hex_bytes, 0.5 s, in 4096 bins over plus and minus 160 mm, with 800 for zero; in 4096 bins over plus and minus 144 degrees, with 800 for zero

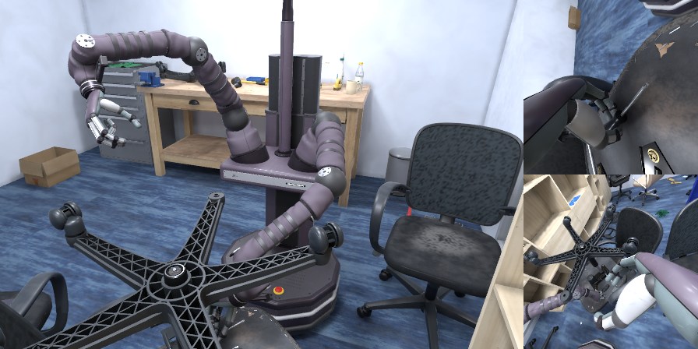R -376 287 928, 76 65 -2, -31 34 -89, 62, tips 15 3 139, 24 81 140, 6 80 141, -9 32 70, -22 32 62. L -144 880 754, -32 84 -43, 62 -16 -77, 15, tips 15 -23 139, 24 -51 140, 6 -56 140, -9 -37 58, -23 -36 52. Camera 1370, 0 41 91, 100 0 0

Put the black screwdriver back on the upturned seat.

8008008008008008007318008008008008008008008008008008008008008008008008008008008008008FE7F394A81E80E6A38167FF6DE81D80081984C80081A840
